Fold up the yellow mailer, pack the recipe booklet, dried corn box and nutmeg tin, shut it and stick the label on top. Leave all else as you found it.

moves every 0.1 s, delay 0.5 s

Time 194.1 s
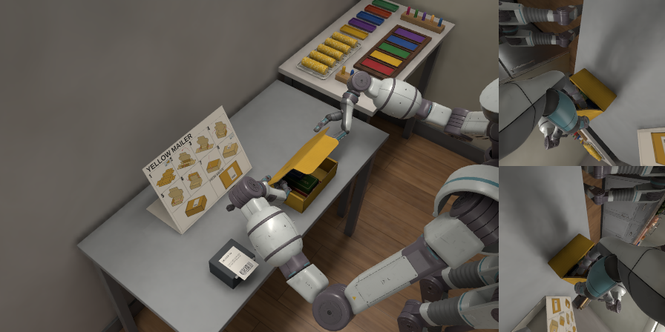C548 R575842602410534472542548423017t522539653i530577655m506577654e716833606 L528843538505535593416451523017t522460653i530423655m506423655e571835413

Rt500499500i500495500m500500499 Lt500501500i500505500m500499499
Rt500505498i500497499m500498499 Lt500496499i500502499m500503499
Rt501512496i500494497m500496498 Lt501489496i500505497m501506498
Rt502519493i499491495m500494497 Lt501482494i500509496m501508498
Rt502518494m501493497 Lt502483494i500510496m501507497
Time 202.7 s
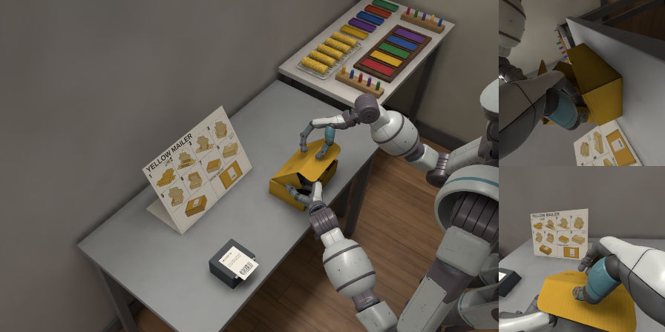C548 R563827563462577448420500559040t522527653i530588655m506588655e695858567 L545852543422521559439500420000t523452652i530434654m506433653e620858392

Rt497501500 Lt501488496i499508497
Lt500495499i500503499m500501499
Lt500501500i500499500m500499500
Rt496501500
Lt500500499i500499500m500499500
Lt500500499i500499500m500499500
Lt500502500i500497500m500497500
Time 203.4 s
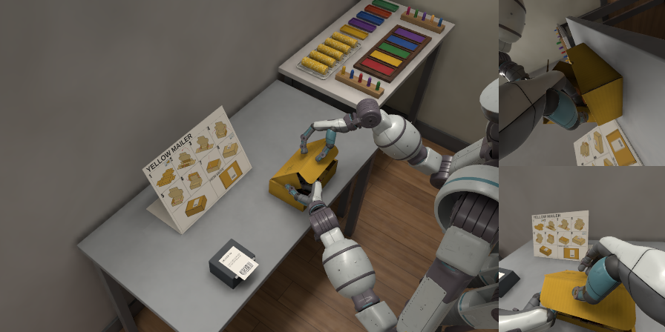C548 R563828563459576450420495559040t523527653i530588655m506588655e699860565 L545852543422521559439500420000t523452652i530434654m506433654e620858392

Lt499507500i500492500m500491500
Lt498509501m500489501
Rt496502499 Lt498506501i500494501m499490501
Rt496503499 Lt499502501i500497501m499493501
hold
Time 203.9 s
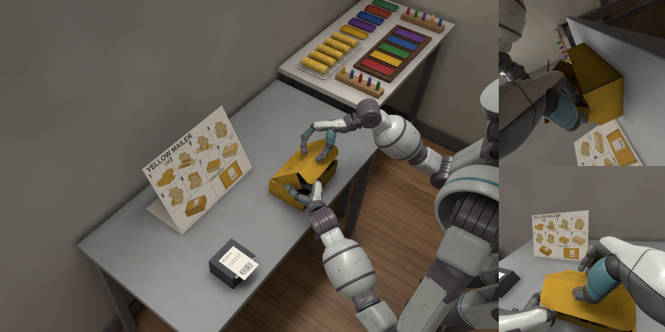C548 R563829563458576450420495559041t522527654i530588655m506588655e699860565 L545852543422521559440500420002t524454652i530432654m506432654e620858392

L500500500i500499500m500499500
L506499496
Rt496504499 L514498491500499500500m500502500
L526496483m500503500
L535493476500499499500t500501500i500499500e538501480
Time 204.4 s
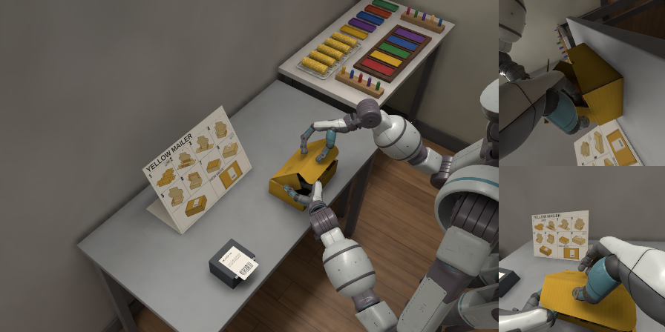C548 R563829563458576450420495559041t522526653i530588655m506588655e699860565 L545852543422521559439500420021t522462653i530423655m506419655e620858392

L531492473499499498500
L519493475497499496500i500498500
Rt498503500 L499491474493498491500t500503500i500496500m500497500
R499502501501500501500 L482489470490495485500e493499502
R502505501504500505500t499503500 L469485464487491479500e482502512
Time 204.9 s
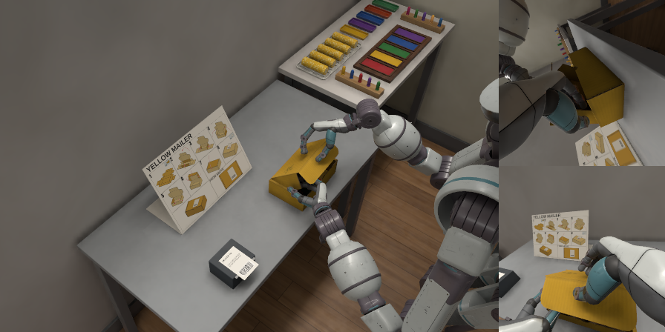C548 R563829563458576450420495559040t520527653i530588655m506588655e699860565 L552851538422521559440500420020t522462653i530423655m506420655e630858386

R506509500507500509500 L464484461486486475500e472502518
R509514499510499513500 L466484463491483474500e476503520
R509516497512499516500 L471487469498481475500e489506521
R508518496512500516500t499501500 L478492477504482477500e501509520
R506517496512500516500 L483493483506484481500e506509518
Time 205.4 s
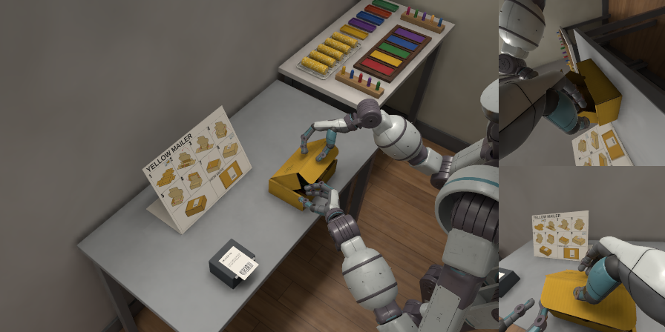C548 R563828563458576451420494559039t520528653i530588655m506588655e699860565 L557847525423535554443500418025t522465654i530419655m506419655e634857381

R504516497510500514500 L490496490505489488500e506507512
R503513498508500511500t499500499 L495498496
R502509499
R500504500502500503500t499499499
hold
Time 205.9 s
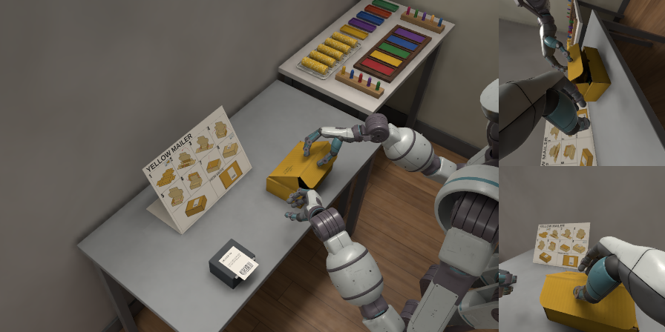C548 R566835562440572464425465555038t521529653i530588655m506588655e720865555 L542842506437572530471514405027t522465654i530418655m506418655e627859391

hold
R498507503503500503500 L494502487506496498500
R496513506505499507500 L488504472514492495500e534503489
R496517507506499509500t498500501 L483506459520489492500e548504488
R496516507506499508500t498499501i500501500m500501500 L480506453523487491500e551503492
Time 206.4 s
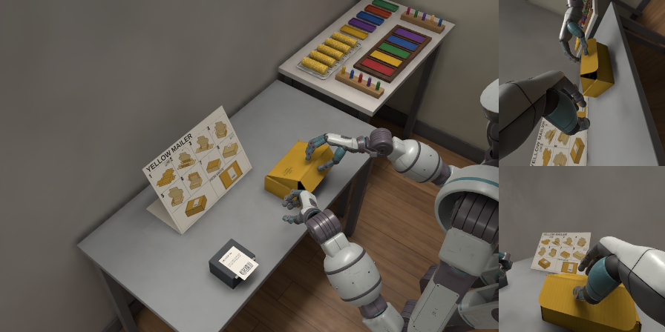C548 R567839562431567471430451551039t522528653i530588655m506588655e726866552 L540841504441575528479519404027t522465654i530418655m506418655e628860393

R499513503502499503500 L478507449524485491500e551502496
R502510499497500496500t498498500i500502500m500502500 L477509446525484490500e548503503
R506507496492500490500t498498500 L475510441528483489500e545504510
R508507494490500486500 L474510436530482489500e538500501
R507512494492500487500t499498500i500501500m500500499 L473512435531481488500e531494488
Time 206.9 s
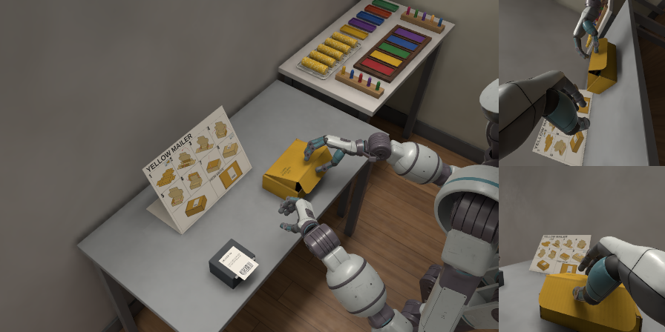C548 R566843564426562474434441547040t522527653i530588655m506588655e731865554 L536842493443574537492539408027t522465654i530418655m506418655e644861389

R505515495494500490500t501499500 L475513439529482489500e522491482
R503515498496500494500 L481516456521486492500e515495493
R502513500497500495500m500497500 L488518476512491496500e509499500
R501509500498500497500 L492519495e502500501
Rm499495500 L493520502e498501502
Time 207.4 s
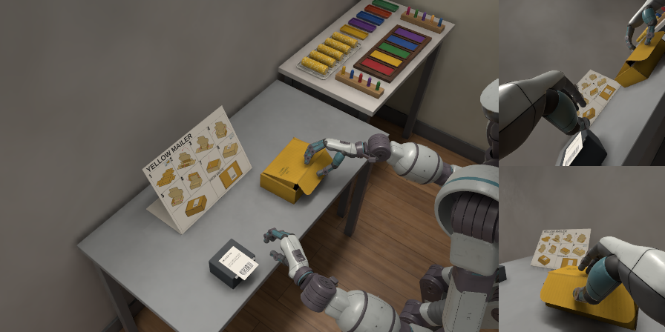C548 R568848563433567468429452551045t520526653i530590655m506593655e731865554 L525846468444564553522573435027t522465654i530418655m506418655e661862390

R499507500m499494500 L495514503
Rm498493500
Rm498492500
Rm498492500
R499506500t500498500i499503500m498493499 L500497501
